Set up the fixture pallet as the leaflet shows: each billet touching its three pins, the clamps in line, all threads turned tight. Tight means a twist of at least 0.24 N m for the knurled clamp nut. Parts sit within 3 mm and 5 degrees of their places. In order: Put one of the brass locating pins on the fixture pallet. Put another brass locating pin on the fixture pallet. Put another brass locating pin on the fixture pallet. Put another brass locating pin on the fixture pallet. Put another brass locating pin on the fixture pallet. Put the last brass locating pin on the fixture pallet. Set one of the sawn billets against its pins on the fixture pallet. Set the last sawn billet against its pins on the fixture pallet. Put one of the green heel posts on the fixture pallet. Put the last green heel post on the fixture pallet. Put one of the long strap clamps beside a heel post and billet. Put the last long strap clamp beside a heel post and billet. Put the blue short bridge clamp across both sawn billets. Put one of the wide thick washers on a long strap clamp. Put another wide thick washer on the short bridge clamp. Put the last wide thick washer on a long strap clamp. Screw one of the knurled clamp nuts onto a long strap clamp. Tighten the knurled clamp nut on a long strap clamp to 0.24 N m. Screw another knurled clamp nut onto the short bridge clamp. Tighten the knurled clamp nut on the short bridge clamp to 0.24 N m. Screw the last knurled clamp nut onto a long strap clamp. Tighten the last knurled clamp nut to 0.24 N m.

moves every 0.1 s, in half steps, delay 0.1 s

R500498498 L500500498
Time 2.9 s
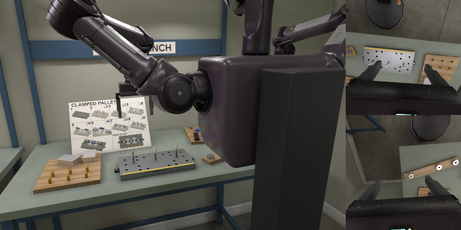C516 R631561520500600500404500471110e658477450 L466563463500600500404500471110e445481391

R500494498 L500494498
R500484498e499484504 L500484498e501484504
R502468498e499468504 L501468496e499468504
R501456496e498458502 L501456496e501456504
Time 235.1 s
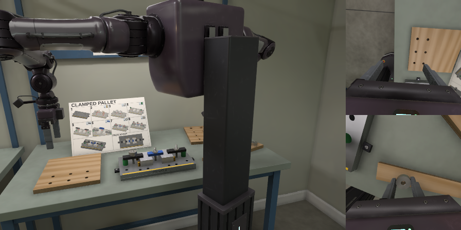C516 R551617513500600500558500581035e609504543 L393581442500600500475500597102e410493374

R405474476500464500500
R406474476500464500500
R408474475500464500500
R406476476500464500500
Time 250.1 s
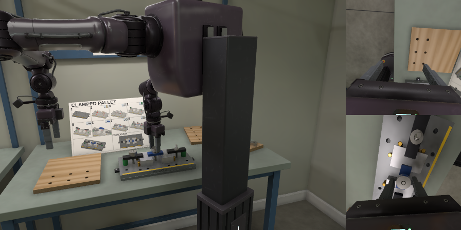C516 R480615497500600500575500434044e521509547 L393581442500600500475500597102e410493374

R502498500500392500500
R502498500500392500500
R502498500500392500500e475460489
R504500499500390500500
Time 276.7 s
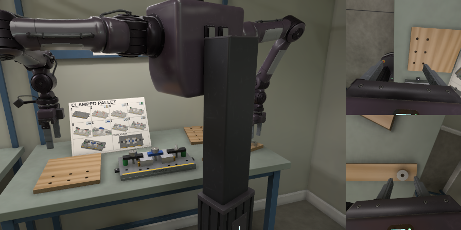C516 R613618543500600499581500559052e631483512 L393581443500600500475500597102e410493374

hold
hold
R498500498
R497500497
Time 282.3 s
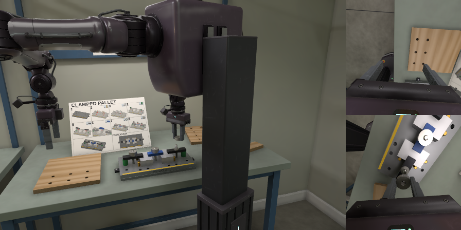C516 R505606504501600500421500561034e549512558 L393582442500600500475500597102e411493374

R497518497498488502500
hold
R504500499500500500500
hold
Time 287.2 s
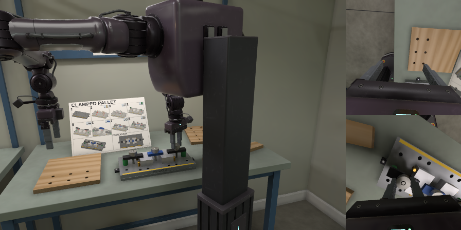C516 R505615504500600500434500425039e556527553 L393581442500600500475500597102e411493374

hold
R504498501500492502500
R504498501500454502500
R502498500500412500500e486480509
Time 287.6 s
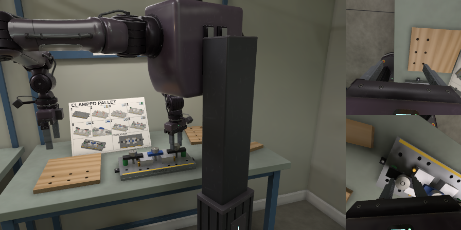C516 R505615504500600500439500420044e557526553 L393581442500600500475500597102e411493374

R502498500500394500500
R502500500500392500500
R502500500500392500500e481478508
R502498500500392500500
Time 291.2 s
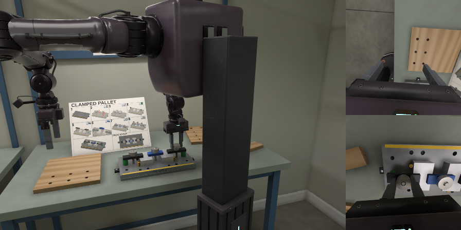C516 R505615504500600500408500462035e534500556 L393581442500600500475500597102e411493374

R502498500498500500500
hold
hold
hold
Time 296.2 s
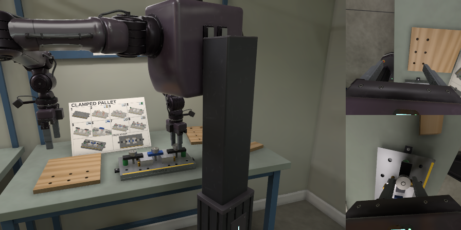C516 R505615504500600500570500429044e550517556 L393581442500600500475500597102e411493374

R502500500500392500500
R502498500500392500500e477472505
R502498500500392500500
R504498499500390500500
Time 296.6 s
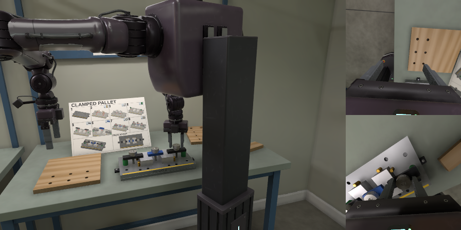C516 R505615504500600500600500504044e545512557 L393581442500600500475500597102e411493374

R504498499498390500500e478468503
R504500499498392500500
R502500500500392502500
R502498500500390502500
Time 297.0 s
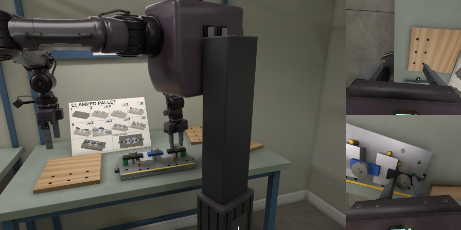C516 R505615504500600500564500576044e540506557 L393581442500600500475500597102e411493374

R504498501500390500500e489488498
R504500499500392500500e502504500
R504500499500392500500e498498500
R502498500500392500500e498496502
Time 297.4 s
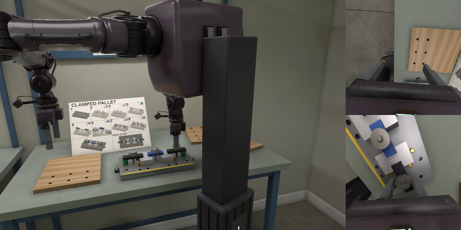C516 R505615504500600500487500599044e538504557 L393581442500600500475500597102e411493374

R502498500500392500500e496494501
R502500500500392500500e502502502
R502500500500390500500e498498500
R504500499500390500500e502502502
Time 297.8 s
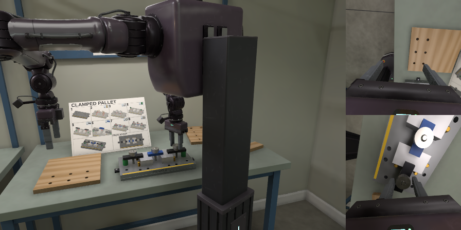C516 R505615504500600500418500557044e538504557 L393581442500600500475500597102e411493374

R502498500500392500500
R504500499500392500500
R502500500500390500500
R502498500500398500500
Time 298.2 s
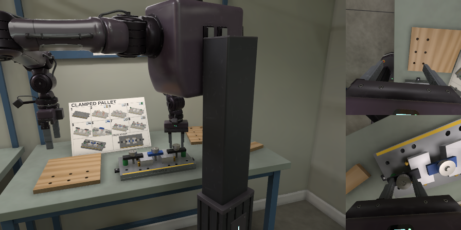C516 R505615504500600500403500477044e534500556 L393581442500600500475500597102e411493374

R502498502500438500500
R504500501500480500500
R504500499
R504498499500500500460
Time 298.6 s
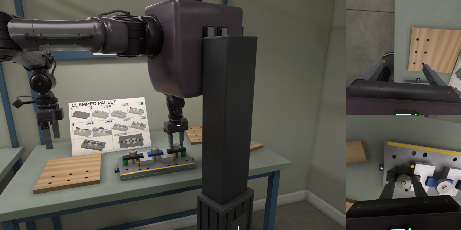C516 R505615504500600500413500452044e532498555 L393581442500600500475500597102e411493374

R502498500500500500460
R502500500500500500460
R502500500
hold
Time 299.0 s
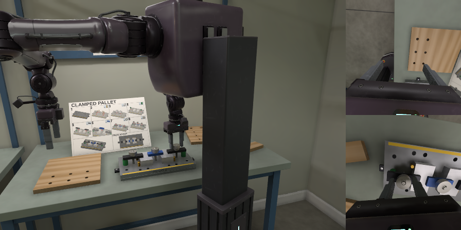C516 R505615504500600500413500451036e532498555 L393581442500600500475500597102e411493374

R504498499500500500464
hold
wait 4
R504500499500546500500
R504500499500592500500
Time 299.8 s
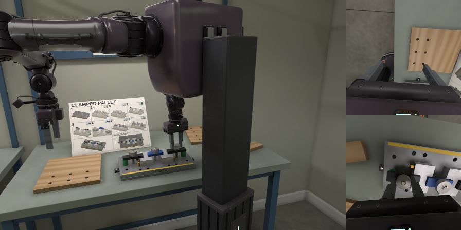C516 R505615504500600500411500455035e533499556 L393581442500600500475500597102e411493374

R504500499500608500500
R502500500500608500500
R502500500500610500500
R502500500500610500500
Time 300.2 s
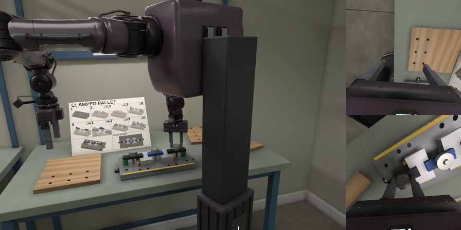C516 R505615504500600500406500534035e540506557 L393581442500600500475500597102e411493374

R502500500500608500500
R502500500500608500500
R502500500500608500500
R502500500500608500500
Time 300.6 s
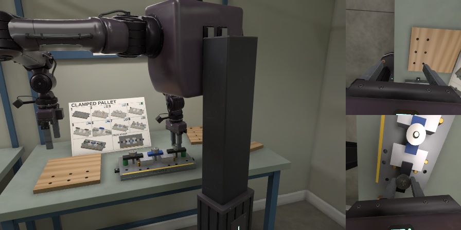C516 R505615504500600500462500593035e546513557 L393581442500600500475500597102e411493374

R502500500500608500500
R502500500500608500500e516520497
R502500502500610500500
R502500502500610500500
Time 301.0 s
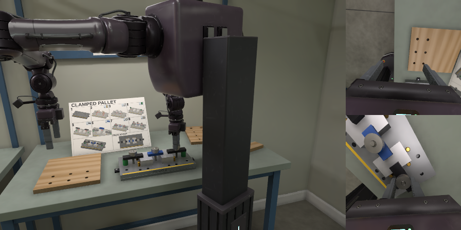C516 R505615504500600500542500591035e551518556 L393581442500600500475500597102e411493374

R502500502500608500500
R502500502500608500500
R502500502500608500500
R502500502500608500500e508516492
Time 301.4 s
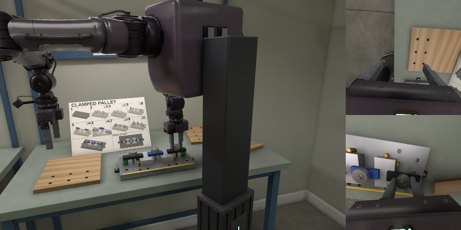C516 R505615504500600500595500530035e555523554 L393581442500600500475500597102e410493374

R502500502500608500500e500502498
R502500502500610500500e496498501
R502500502500610500500
R504500501500608500500e498498500
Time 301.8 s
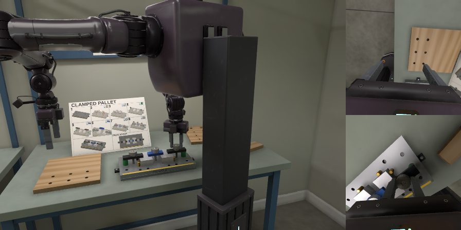C516 R505615504500600500586500450035e556525554 L393582442500600500475500597102e410493374

R504500501500608500500
R504500501500608500500e494496501
R504500501500608500500e492494502
R504500501500608500500
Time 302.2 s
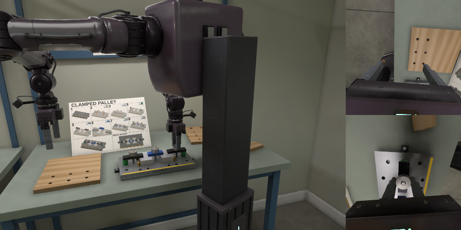C516 R505615504500600500522500402035e555524554 L393581442500600500475500597102e410493374

R504500501500608500500
R504500501500602500510e509516494
R504500501500564500509
hold
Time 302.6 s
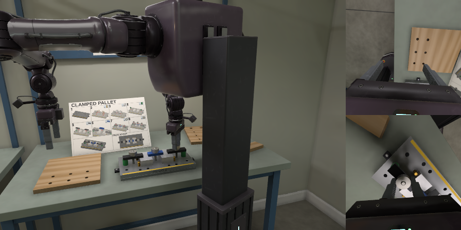C516 R505615504500600500448500415035e557527553 L393581442500600500475500597102e410493374

hold
hold
R502498498
R501498496498492500500
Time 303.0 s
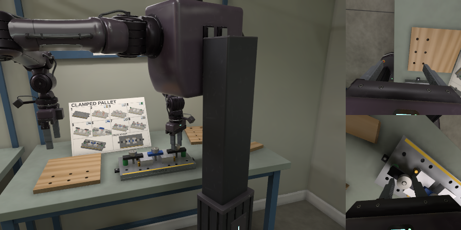C516 R505615505500600500445500417044e557527553 L393581443500600500475500597102e410493374

R502498498498454500500e489486505
R504500499500412500500e472464514
R502500500500394502500
R502498500500392500500e475472510
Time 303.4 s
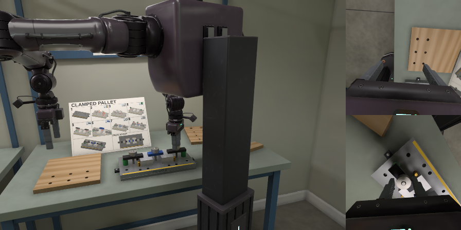C516 R505615504500600500487500401044e554522555 L393581442500600500475500597102e411493374

R504498499500392500500
R502498500500390500500
R502500500500392500500
R504500501500392500500
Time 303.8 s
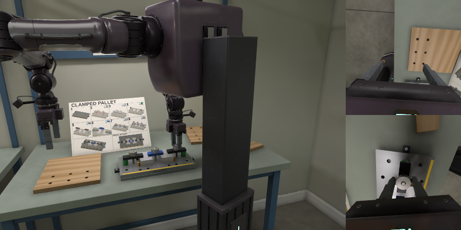C516 R505615504500600500564500423044e550517556 L393581442500600500475500597102e411493374

R504498499500392500500
R502498500500390500500
R502500500500390500500
R502500500500392500500e474470504
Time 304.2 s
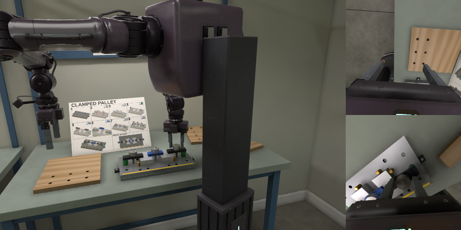C516 R505615504500600500600500496044e546513557 L393581442500600500475500597102e411493374

R504498499498392500500
R502498500498392500500
R504500499500392502500e473468500
R502500500500390502500
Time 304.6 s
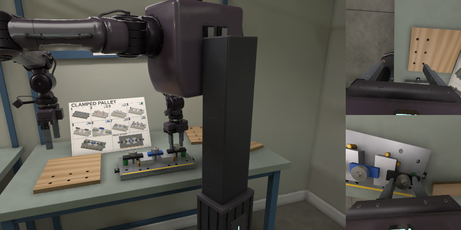C516 R505615504500600500571500571044e540506557 L393581442500600500475500597102e411493374

R502498500500390500500e487486499
R502498500500392500500e504504501
R504500501500392500500e500500500
R504500501500392500500e500500500
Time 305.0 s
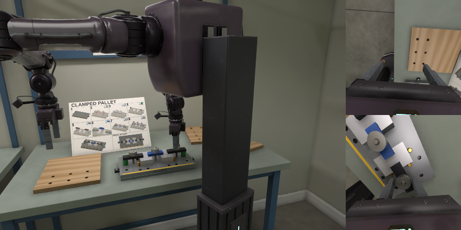C516 R505615504500600500495500600044e538504557 L393582442500600500475500597102e411493374

R502498500500390500500e505502503
R503500497500392500500e500500502
R502500500500392500500e498498500
R502498500500390500500e496496499
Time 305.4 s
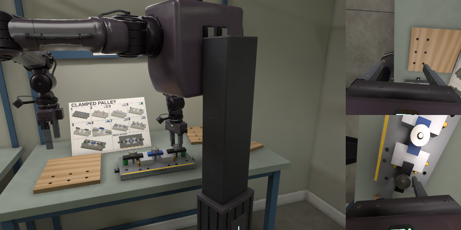C516 R505615504500600500423500564044e538505557 L393581442500600500475500597102e411493374

R502498500500390500500e502500502
R504500499500392500500
R504500499500392500500
R502498500500398500500
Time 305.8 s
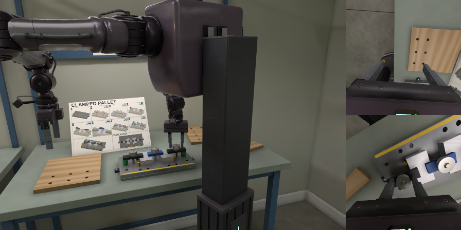C516 R505615504500600500401500486044e536502556 L393581442500600500475500597102e411493374

R502498500500438500500
R502500500500478500500
hold
R504500501500502500460
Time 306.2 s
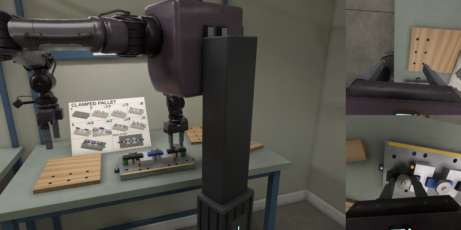C516 R505615504500600500414500449044e533500556 L393581442500600500475500597102e411493374

R504498501500502500460
R502498500500500500460
R502500500
R504500499500500500465
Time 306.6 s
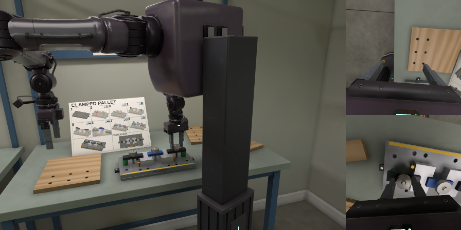C516 R505615504500600500414500449035e534500556 L393581442500600500475500597102e411493374

hold
hold
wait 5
R504500499500546500500
R504500499500592500500
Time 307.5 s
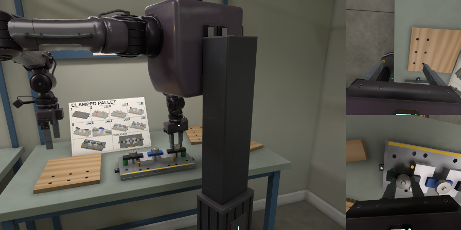C516 R505615504500600500412500453034e535501556 L393581442500600500475500597102e411493374

R504500499500608500500
R504500499500610500500
R502500500500610500500
R502500500500608500500
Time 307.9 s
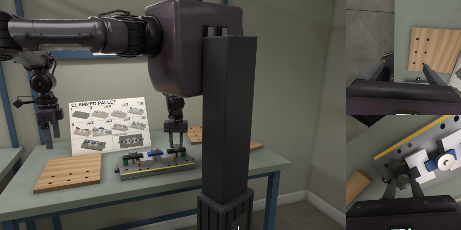C516 R505615504500600500406500533034e541508557 L393581442500600500475500597102e411493374

R502500500500608500500
R502500500500610500500
R502500500500610502500
R502500500500608502500
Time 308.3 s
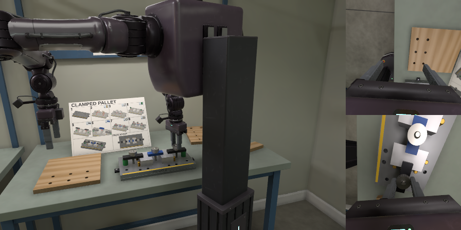C516 R505615504500600500461500592034e547514557 L393581442500600500475500597102e411493374

R502500500500608500500
R502500500500610500500
R502500502500610500500e515520495
R502500502500608500500
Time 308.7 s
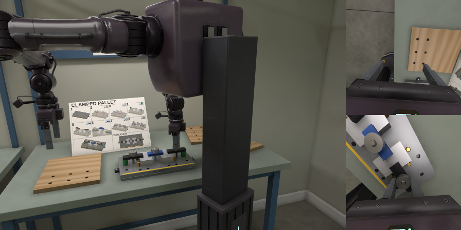C516 R505615504500600500542500591034e552520555 L393581442500600500475500597102e411493374

R502500502500608500500
R502500502500608500500
R502500502502610500500
R502500502502610500500e502506498
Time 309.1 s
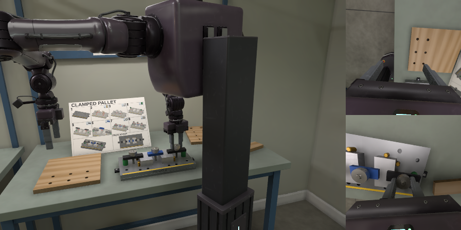C516 R505615504500600499595500531034e556525554 L393581442500600500475500597102e410493374

R502500502500610500500e494496499
R502500502500608500500e498500500
R502500502500608500500e494498499
R504500501500610500500
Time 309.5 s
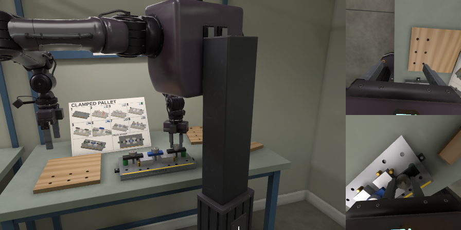C516 R505615504500600500587500451034e556524554 L393582442500600500475500597102e410493374

R504500501500610500500e498500498
R504500501500608500500e492496500
R504500501500608500500e496500499
R504500501500608500500e494498499
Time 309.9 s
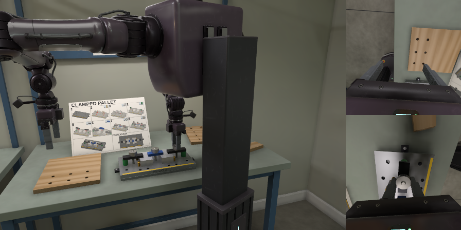C516 R505615504500600500522500402034e556525554 L393581442500600500475500597102e410493374

R504500501500610500500
R504500501500602500510e505510495
R504500501500562500500
R504500501500522500500
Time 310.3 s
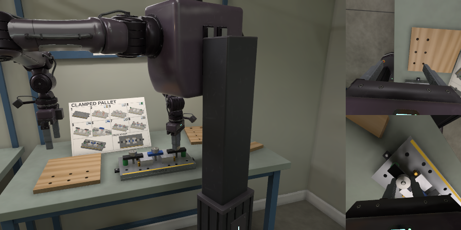C516 R505615504500600500448500414034e557526553 L393581442500600500475500597102e410493374

hold
R502500498500492500500
R501500496500454500500
R502498498500416500500
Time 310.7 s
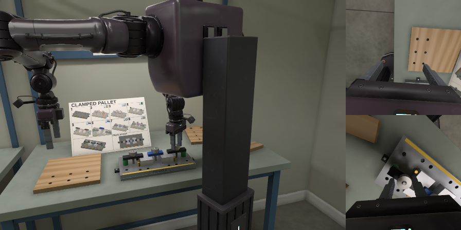C516 R505616504500600500450500413044e556526553 L393581442500600500475500597102e411493374

R504498499500400500500
R504500499500398500500e484476510
R502500500500398500500
R502498500500396500500
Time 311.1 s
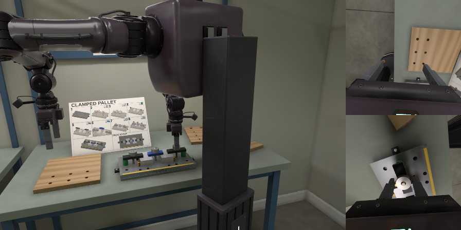C516 R505616504500600500523500403044e553521555 L393581442500600500475500597102e410493374

R502498500500396500500
R504498499500396500500e479474507
R504500499500398500500
R502500500500398500500
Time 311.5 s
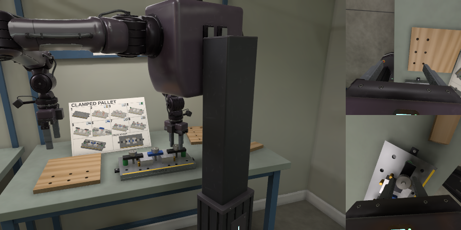C516 R505615504500600500586500448044e549516556 L393581442500600500475500597102e411493374

R502500500500396500500
R502498502500396500500e477470505
R504498501500396500500
R502498500500398500500
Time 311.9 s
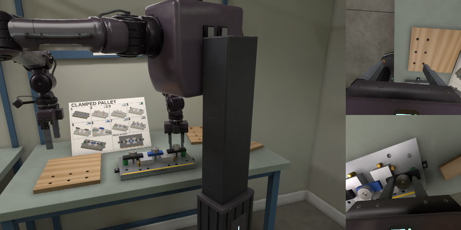C516 R505616504500600500597500524044e544511557 L393581442500600500475500597102e411493374

R502500498500398500500
R502500500500396500500e473472500
R504498499498396500500
R504498499498398500500e492484502
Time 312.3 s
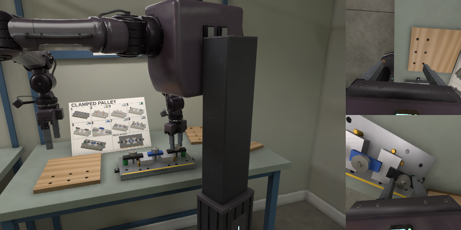C516 R505616504500600500551500586044e539505557 L393581442500600500475500597102e411493374

R504500499500398500500
R504500499500398500500e500500502
R502498500500396500500e507506503
R502500500500396500500e505504503
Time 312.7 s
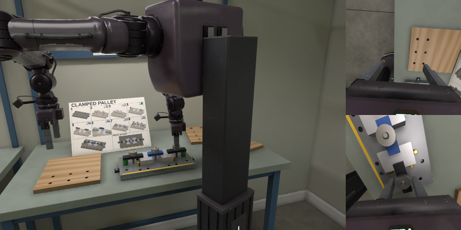C516 R505616504500600500475500597044e538505557 L393581442500600500475500597102e411493374

R502500500500396500500e496496501
R502500500500398500500e498498500
R502498500498398500500e498494500
R504498499498404500500e504500501
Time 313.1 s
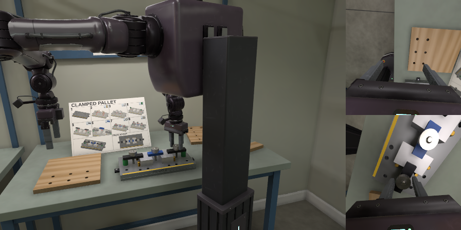C516 R505616504500600500414500551044e538504557 L393581442500600500475500597102e411493374

R504498501500440500500
hold
R502500500500496502500
R502500498500500502460
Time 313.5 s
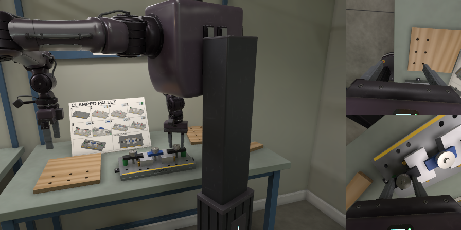C516 R505615504500600500401500517044e538504557 L393581442500600500475500597102e411493374

R502500500500502500460
R502500500500500500460
R502500500500500500462
hold
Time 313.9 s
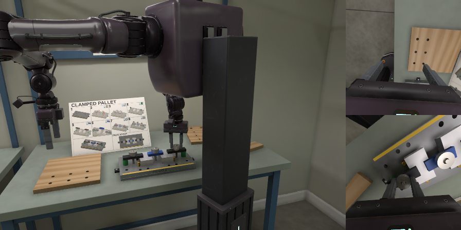C516 R505616504500600500401500516034e538505557 L393581442500600500475500597102e411493374

hold
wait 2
R504500499500544500500
R504500499500588500500
R502500500500602500500
